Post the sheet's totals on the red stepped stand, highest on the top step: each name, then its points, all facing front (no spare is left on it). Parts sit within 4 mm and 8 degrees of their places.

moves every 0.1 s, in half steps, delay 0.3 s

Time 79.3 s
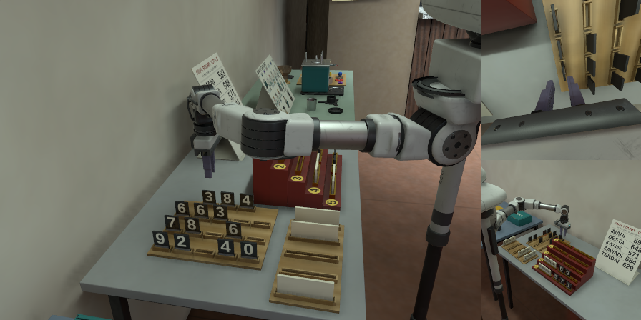C525 R471640518501600500478500403026e508575436

R500514500
hold
hold
hold
hold
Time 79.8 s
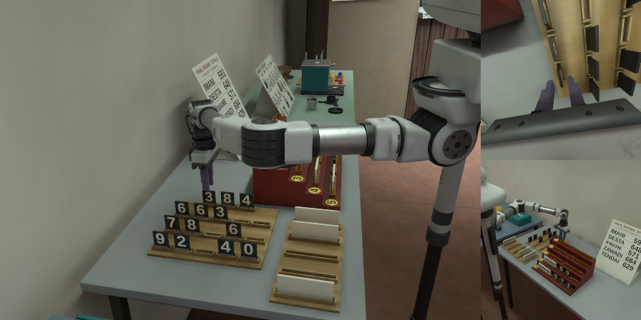C525 R470647518500600500476500403026e508578436

hold
hold
hold
hold
hold
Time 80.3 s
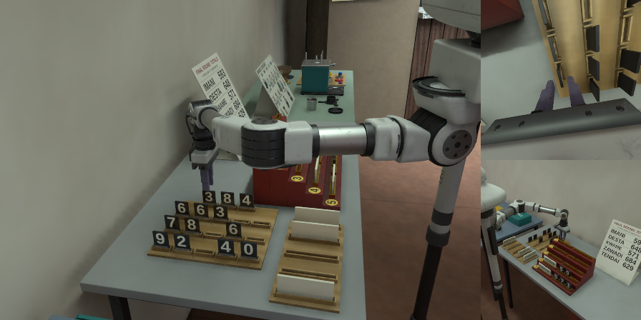C525 R470646518500600500476500403026e508578436

hold
hold
hold
hold
hold
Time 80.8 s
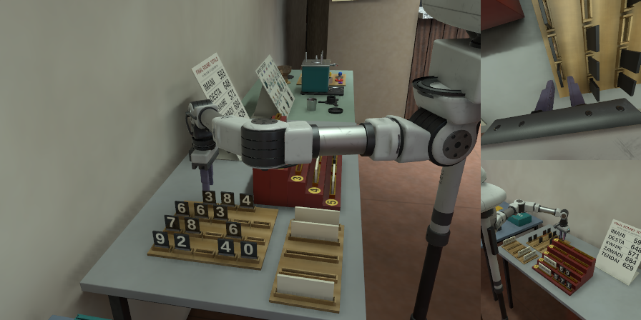C525 R470646518500600500476500403026e508578436

R501514502
R501528502500500500489
R501536502
R500532500
R500524500
R500514500
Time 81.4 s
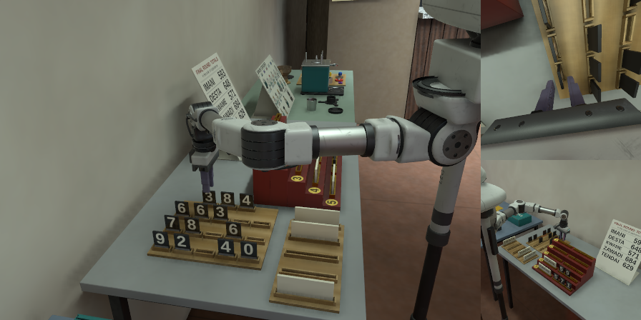C525 R470651518500600500476500403026e508580436

R500506500
hold
R500500500500500500485
hold
hold
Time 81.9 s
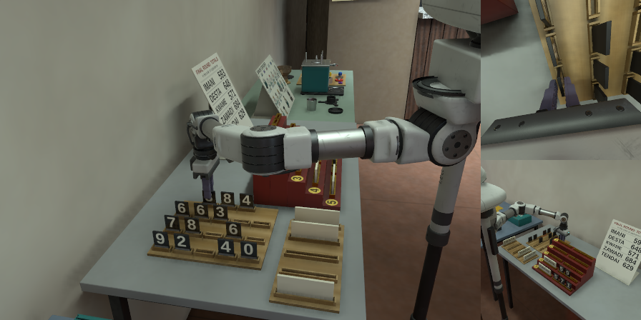C525 R470654518500600500476500403015e508582436

hold
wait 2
R500478500
R501450502
R506420515500494500500
R516408532500486500500
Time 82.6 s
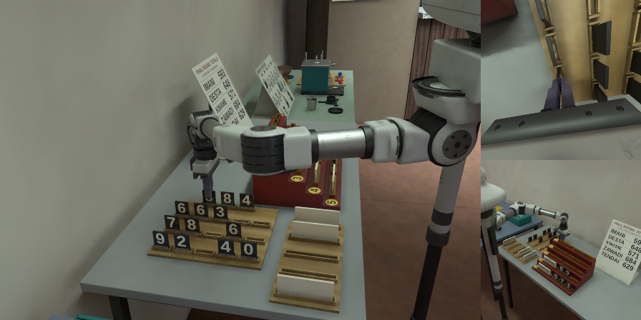C525 R470653518500600500476500403005e508581436

R528406553500478500500
R539412565499472498500
R550418573499468498500
R557426576500464500500
R564436576500462500500
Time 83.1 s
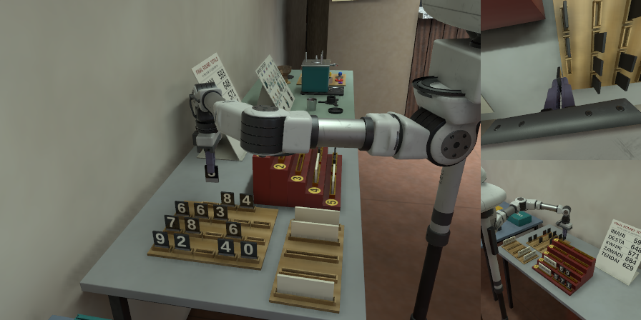C525 R476630529500600500492500400005e508570443

R569444578500462500500
R577450578500462500500
R581456578500460500500
R583462577500460500500
R585468576500460500500
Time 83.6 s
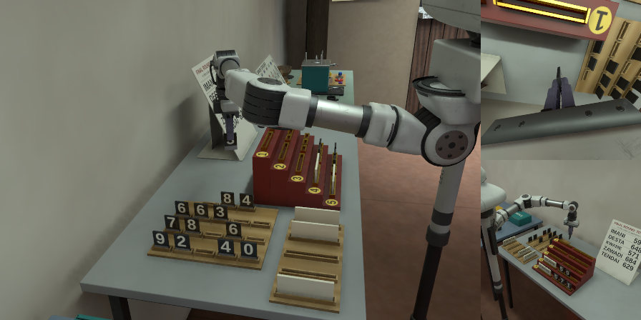C525 R491616547500600500521500402005e511561458

R589474576500460500500
R592480574501458502500
R595488570503458501500
R598496568502458499500
R598504568502460499500
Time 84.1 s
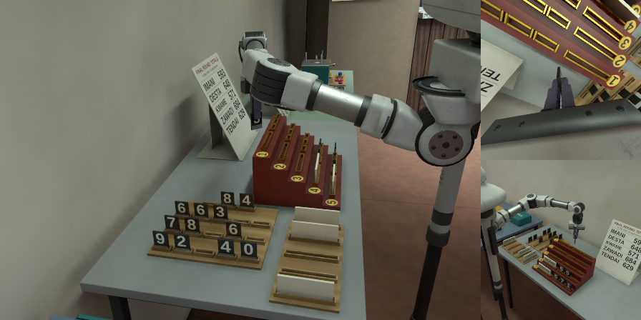C525 R513608566500600499554500416005e517555475

R600510567500460500500
R600518563500460500500
R600524558500462500500
R600536554502462499500
R598548548502462499500
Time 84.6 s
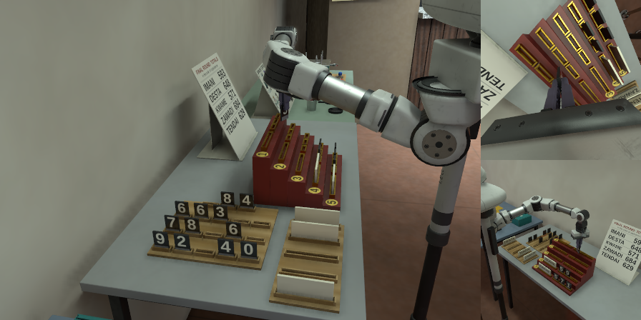C525 R539609582500600500580500440005e526554492

R594564532500464500500
R584576514500466500500
R563578501500472500500
R541574495502480499500
R520558495
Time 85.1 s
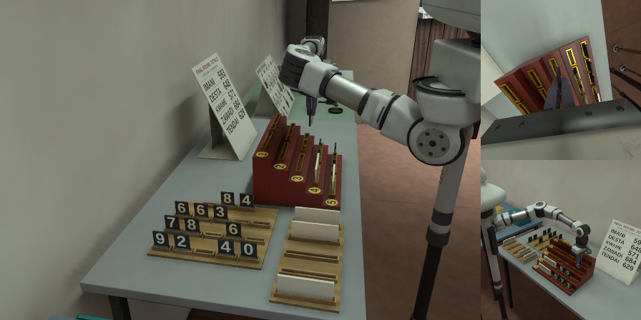C525 R562623592500600500595500467005e535559505

R507542496
R500522500500500500500
R500514500
R500506500
hold
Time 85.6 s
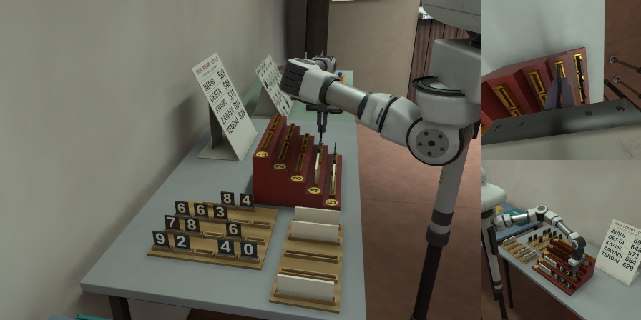C525 R568636591500600500597500476005e535565507

hold
hold
R500508500
R499518498498500501500
R499526498
R500524500
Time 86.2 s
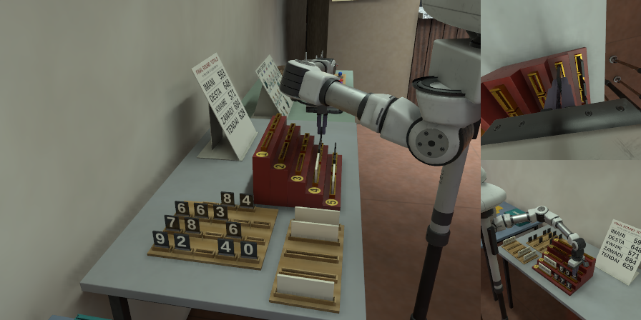C525 R568637591500600500597500476005e535565507

R501520502
R500514500500500500512
R500508500
hold
hold
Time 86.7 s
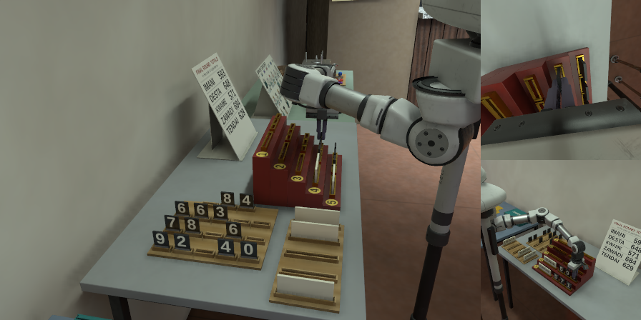C525 R568642591500600499597500476005e535568508

hold
hold
hold
hold
hold
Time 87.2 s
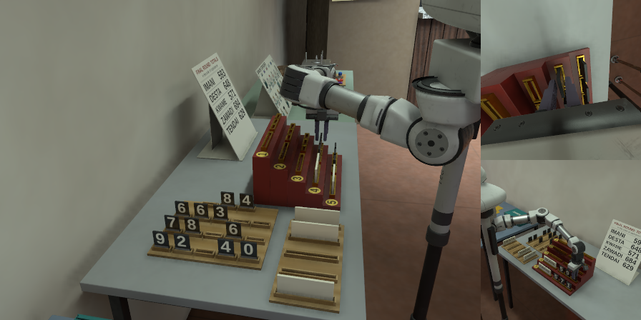C525 R568643591500600499597500476017e535568508

R500476500
R500450496500498500500
R493430476498490501500
R488426450497482502509
R480434420494472501500
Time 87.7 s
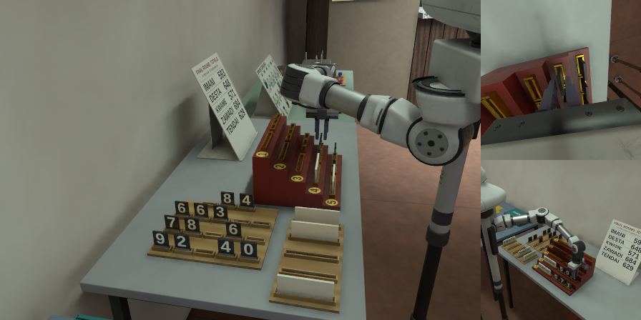C525 R568637590500600499597500477017e535566507

R475448399493466499500
R473470387490460499500
R472484382490458499500e454474411
R472496382488458500500e453494409
R472502382490458499500e456500406
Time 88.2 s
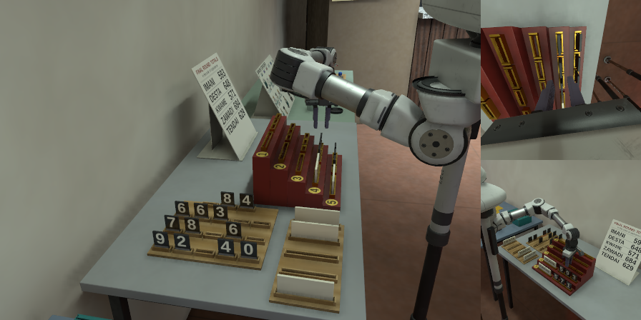C525 R563624571500600495600500500026e526554492

R475506383489458497500
R475508383491458496500
R473510384491460496500e470506395
R474510386491460496500e469524389
R475510388490458494500e478524388
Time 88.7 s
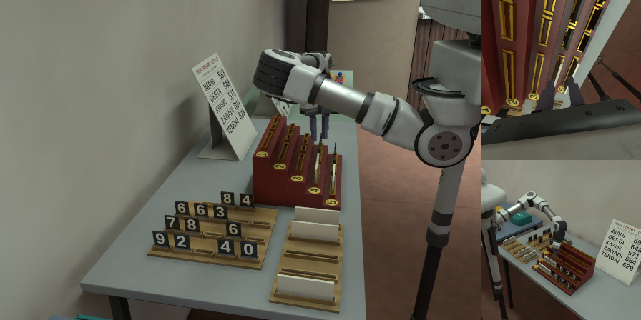C525 R556624542505599488593500536026e516551468

R475508388490458494500
R476508389492458493500
R477508391492460493500
R477510391493460492500
R478510393493460492500
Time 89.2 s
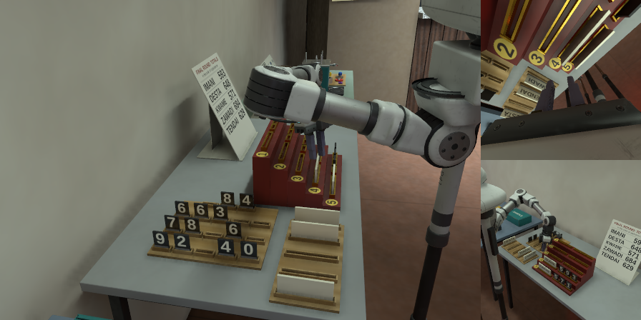C525 R550626514514598484575500566026e512554438

R478514393493458492500
R479520394493458492500
R480534396495460491500
R482548402496464493500e555528391
R486560423497472495500
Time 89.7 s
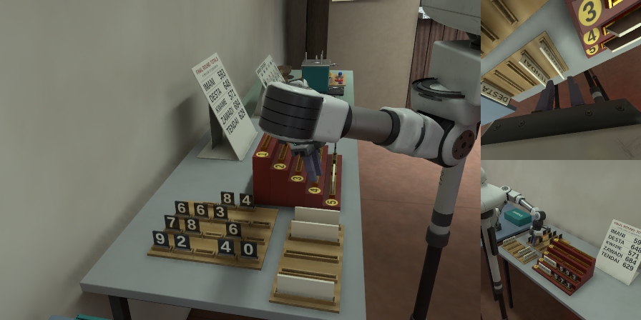C525 R544630484527595487544500590026e520554406

R491564448498480497500
R494554473499490498500
R497540490
R499524498
R501514502
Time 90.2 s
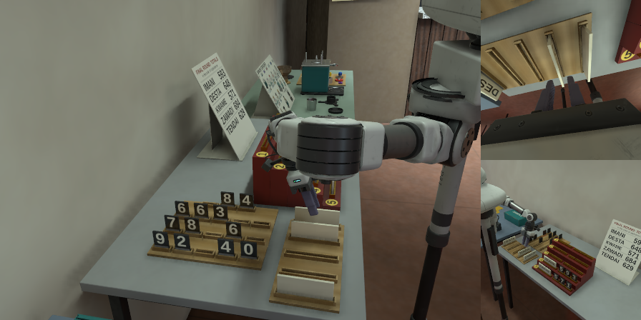C525 R541644470533594492526500597026e530562388

R499506503
hold
hold
hold
R500512500
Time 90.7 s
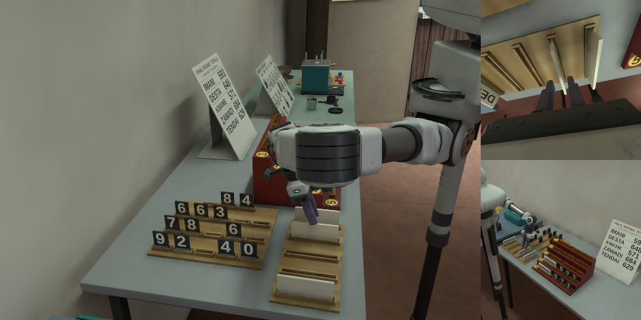C525 R541647470533594491526500597026e529564389

R501526502500500500489
R501534502
R501530502
R500522500
R500514500
R500508500
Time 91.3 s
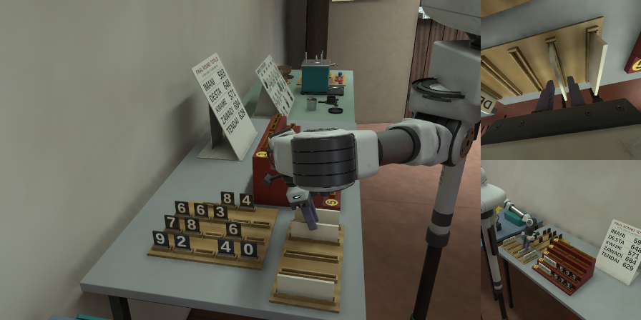C525 R541652470533594491526500597015e527567390

hold
hold
R500498500500500500485
hold
hold
hold
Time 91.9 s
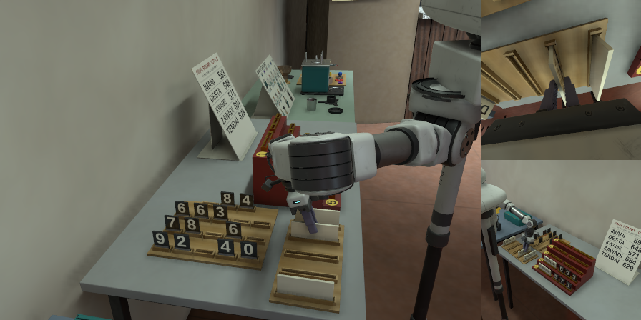C525 R541654470533594491526500597015e527568390

hold
hold
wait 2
R500478500
R499454503
R499426514500510500500
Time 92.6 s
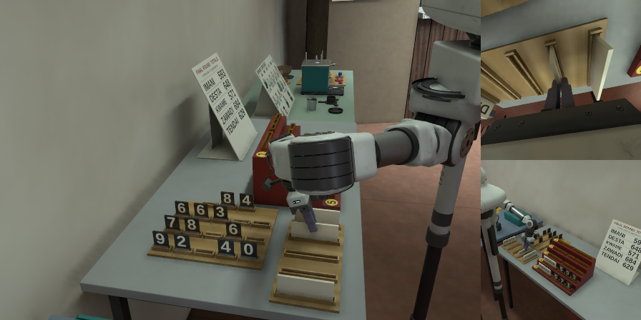C525 R541654470533594491526500597005e527567390

R501414530499520498500
R502416545499530498500
R502430556500536500500
R502444561500540500500
R501452562500540500500e460492580
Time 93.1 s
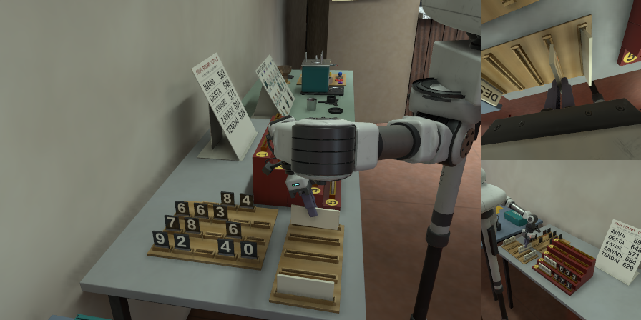C525 R541639474532594488534500594005e526559395

R502460561499540498500
R502466561500540500500
R501470562500540500500
R500472560500540500500
R501474562500540500500
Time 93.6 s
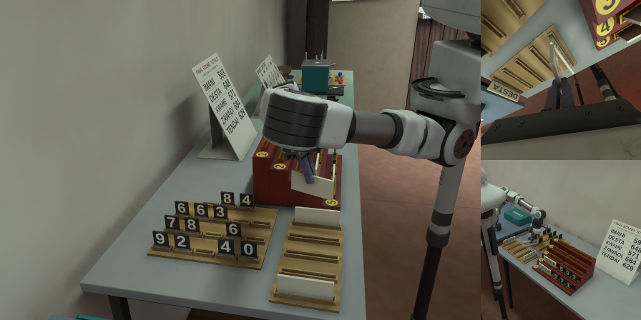C525 R542626489527594478564500577005e516556415

R501474562500540500500
R499476563500540500500
R499476563500540500500
R500478564500540500500
R501480564500540500500
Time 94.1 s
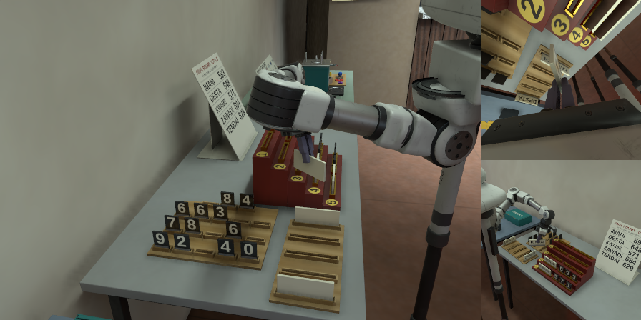C525 R542619506516594470588500547005e512554436

R501484564500538500500
R499486563500538500500
R500490564500540500500
R500498564501540502500
R500514564501540502500
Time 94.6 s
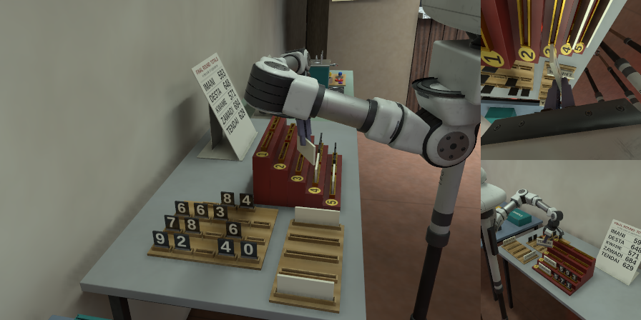C525 R542614521506594466598500518005e513554455

R499530563502538499500e515506563
R499546551502532499500e515500551
R500556537500522500500e511508540
R500552521500512500500
R499540507
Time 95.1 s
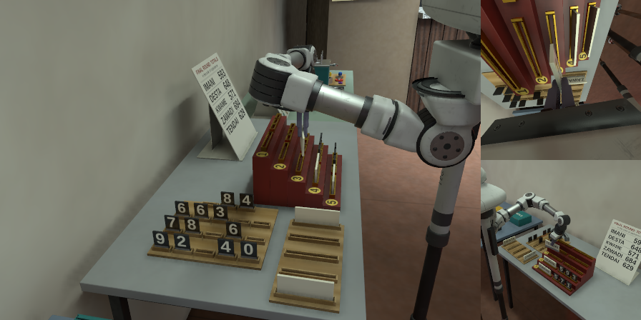C525 R542617536495594466599499484005e516555472

R500524500
R501514497
R500506500
hold
hold
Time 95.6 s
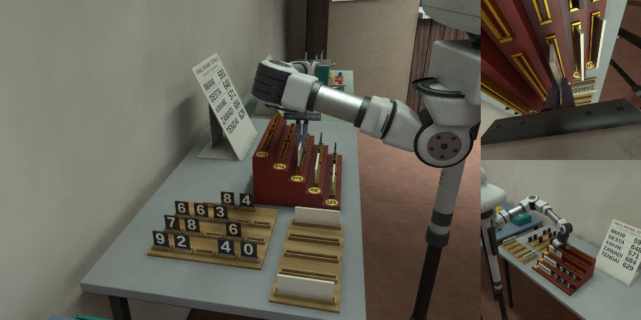C525 R542628540492594466597500476005e516559475

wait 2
R501506502
R500514504
R499522503
R500522500503502501500
R500518500
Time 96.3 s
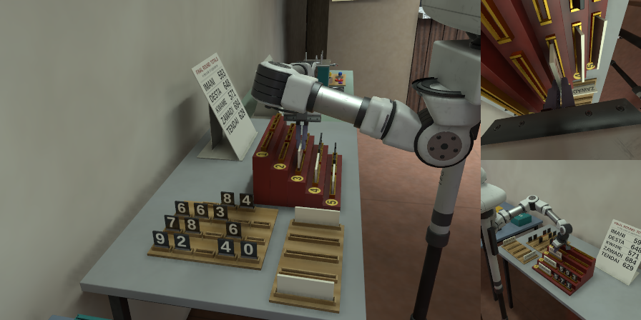C525 R542629540492594466597500476005e516559475

R500510500500500500512
hold
R500502500
hold
hold
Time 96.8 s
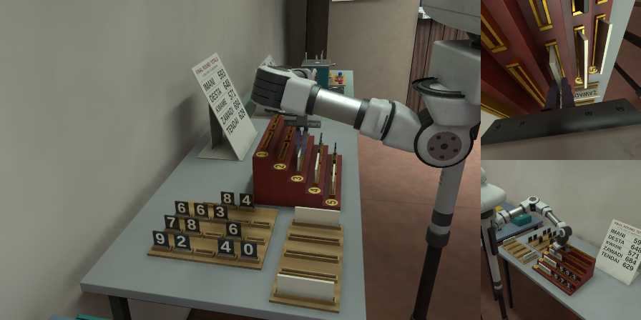C525 R542633540492594467597500476005e516561476

hold
hold
R500476500
R498450497500502500500
R483428487503510501500
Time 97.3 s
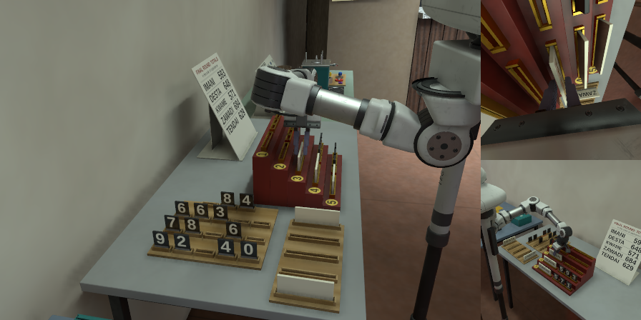C525 R542633540492594467597500476017e516561476

R465424471504518500509
R445438451505528497500
R431462435507536496500
R426488427507540496500
R429504423507542496500
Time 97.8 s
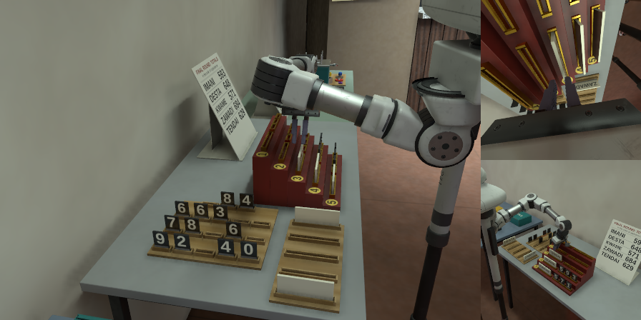C525 R537619537489595470595500468017e515553466

R434514420506542494500
R438518423506540494500
R441522425506540494500
R447524431506540494500
R451526434505542493500
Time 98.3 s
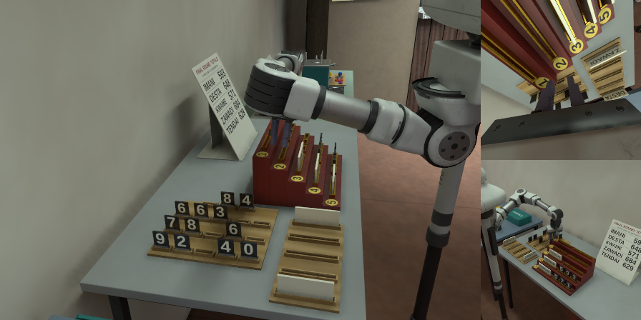C525 R518618516484597482576500435026e512555437

R451526438505542493500
R456526442505542493500
R460526445502540492500
R461522448502540492500
R461520448502540492500
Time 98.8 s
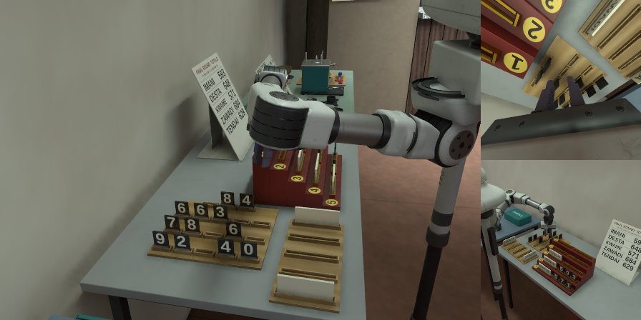C525 R506625500486599493548500412026e515563413

R464516449502542492500
R468518452501542490500
R471520452501542490500
R472524454500540491500
R473530456500540491500
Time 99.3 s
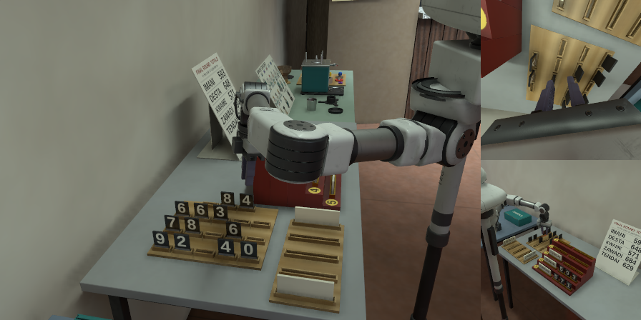C525 R496630487492600499514500401026e521569399

R476538458498538492500
R480548465499532494500
R485552474500524496500
R492548486499514498500
R497536495
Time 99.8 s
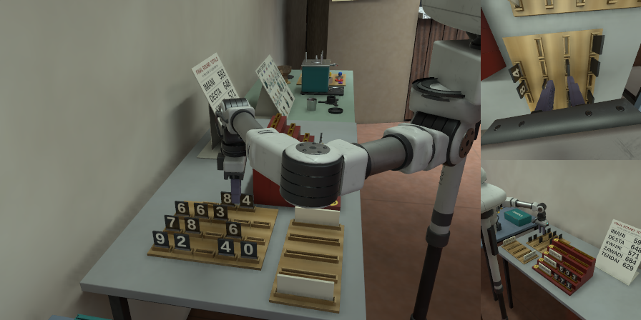C525 R490637477498600500484500401026e525576392

R500522500
R500514500500500500500
hold
hold
hold
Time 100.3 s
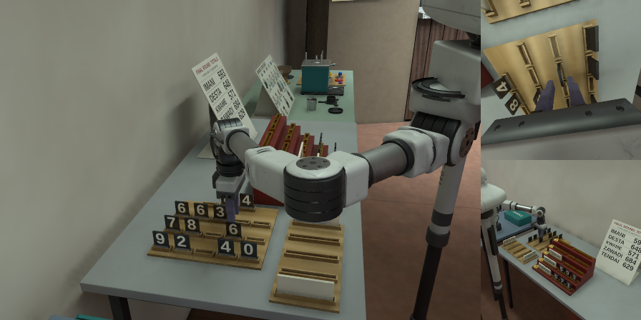C525 R489646474500600500475500403026e525580391

R500514500
R500528500500500500489
R500536500e499528503
R500532500e499526503
R500524500e499518503
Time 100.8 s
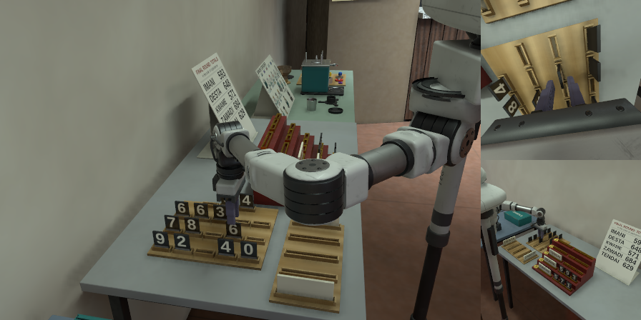C525 R489650474500600500475500403026e525581391

R500516500e500508500
R500506500
hold
hold
R500500500500500500485
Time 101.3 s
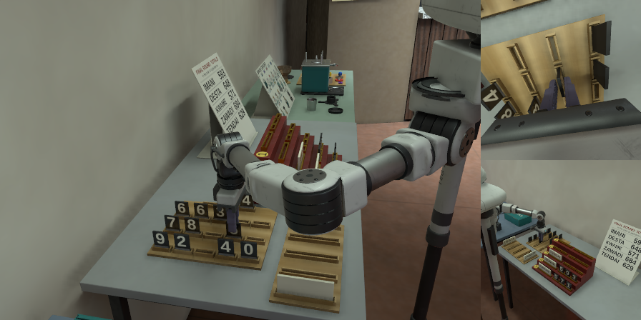C525 R489655474500600500475500403015e525585391

hold
hold
hold
hold
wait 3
R500478500
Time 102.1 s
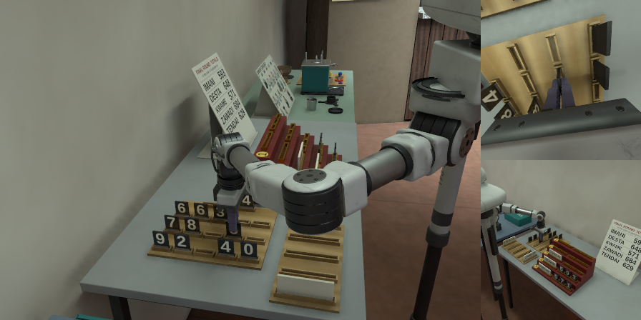C525 R489655474500600500475500403005e525585391

R502452503500498500500
R512424514500492500500
R528414530500482500500
R544416549500472500500
R556424562500464500500
R563438570500460500500
R566450573502460499500
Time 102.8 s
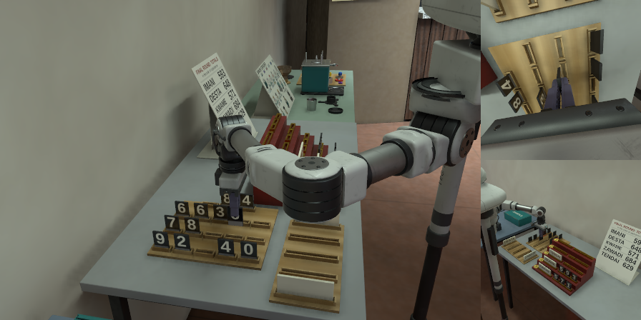C525 R492640478499600500483500401005e523576394

R565460574502460499500
R563464575500458500500
R562468577500458500500
R561470580502458499500
R561474583502458499500
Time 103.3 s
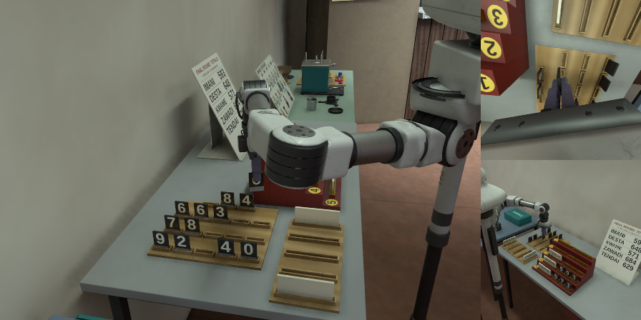C525 R510625498500600500521500402005e517567407

R557474585500458500500
R556476588500458500500
R551476590502458499500
R550480591502460499500
R547482595502460499500
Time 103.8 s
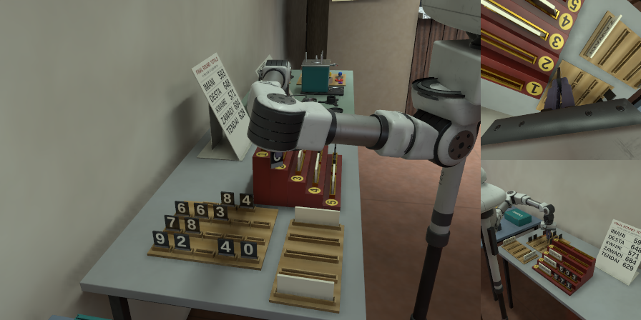C525 R525618519500600499554500416005e512559429

R545484596501458502500
R544484597501458502500
R543490595500458500500
R542498594502460499500
R541514592502460499500
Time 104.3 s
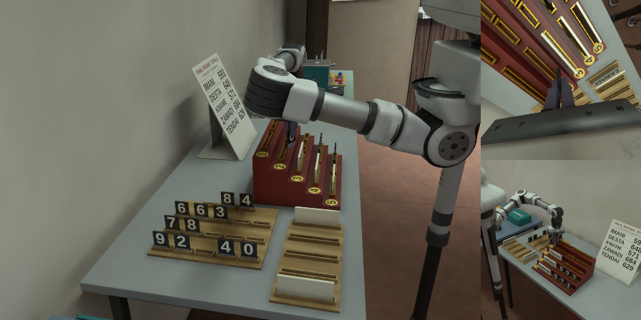C525 R536614540500600499578500438005e513553455

R539528586503460501500
R532546569501466502500
R523556549501476502500
R512552525
R505540509502496499500
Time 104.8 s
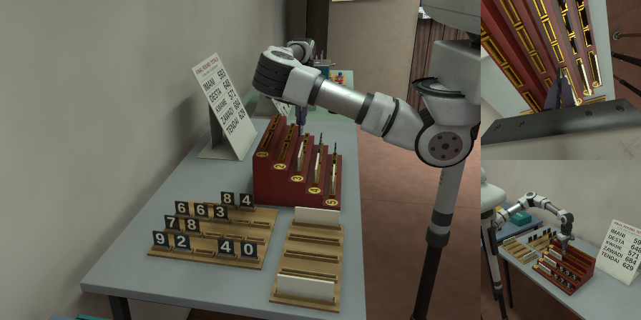C525 R546617563500600500595500469005e519554478

R500524500
R499514498
R499506498
hold
R500500500
